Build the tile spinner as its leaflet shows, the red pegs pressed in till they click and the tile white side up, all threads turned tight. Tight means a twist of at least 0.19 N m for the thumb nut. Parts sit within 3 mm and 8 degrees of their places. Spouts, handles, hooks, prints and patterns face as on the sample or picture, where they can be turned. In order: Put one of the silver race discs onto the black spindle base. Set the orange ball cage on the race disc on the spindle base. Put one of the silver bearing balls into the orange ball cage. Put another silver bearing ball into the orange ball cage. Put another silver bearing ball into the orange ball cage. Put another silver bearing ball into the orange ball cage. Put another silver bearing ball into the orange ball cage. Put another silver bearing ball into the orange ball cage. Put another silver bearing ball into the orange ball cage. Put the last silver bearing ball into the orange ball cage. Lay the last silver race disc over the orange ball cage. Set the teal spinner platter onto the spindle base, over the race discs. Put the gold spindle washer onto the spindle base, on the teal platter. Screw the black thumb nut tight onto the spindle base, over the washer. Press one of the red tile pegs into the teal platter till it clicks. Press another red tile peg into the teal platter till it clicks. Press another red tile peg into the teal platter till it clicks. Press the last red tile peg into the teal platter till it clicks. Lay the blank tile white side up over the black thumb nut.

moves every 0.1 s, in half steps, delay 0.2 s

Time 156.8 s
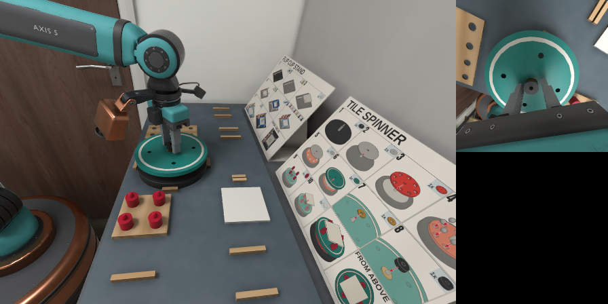C536 R469584367500600500584500445036

R498498501499368498500
R498498501499368498500
R498496501501368497500
R498496501502368499500
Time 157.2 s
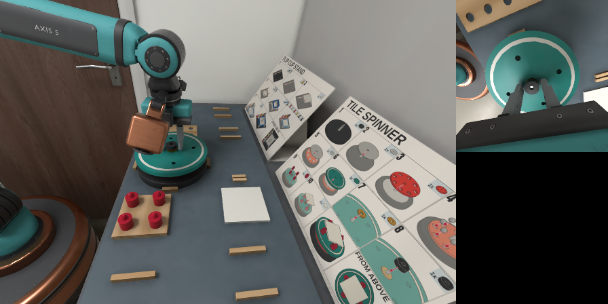C536 R469584368500600500597500524036

R497496499500370500500
R496498502500370500500
R496498502499370498500
R496498502502368499500
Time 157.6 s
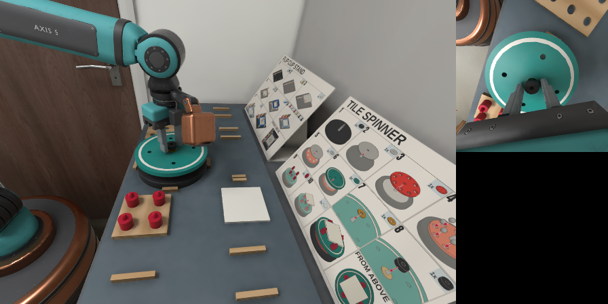C536 R469584368500600500550500587036

R497496499502368499500
R497496499500368500500
R497498499500368500500
R496498502500368500500
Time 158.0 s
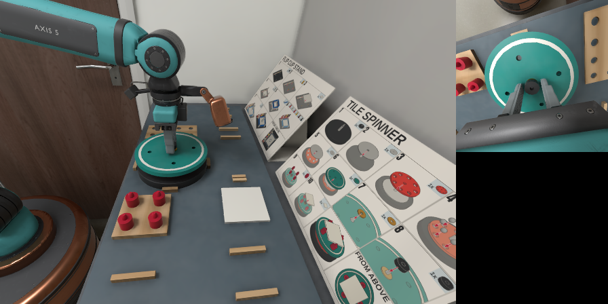C536 R469584368500600500471499596036

R498498501502368499500
R498496501502370499500
R498496501500370500500
R496498502500370500500
